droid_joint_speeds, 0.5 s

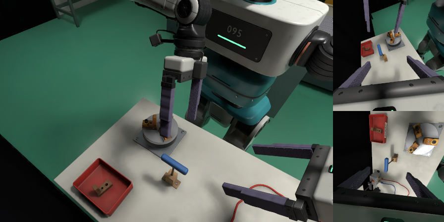R joints 112 17 -90 110 -91 73 -5, 429 63 238, 37 30 -88, -90 -14 -42, 128. L joints 76 81 -63 108 -49 76 -64, 412 247 239, 11 -72 -68, -99 -4 -11, 128. Torso joints 386. Base. Camera 668 251 634, -46 -46 -76, -72 69 2

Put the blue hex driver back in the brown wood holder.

done
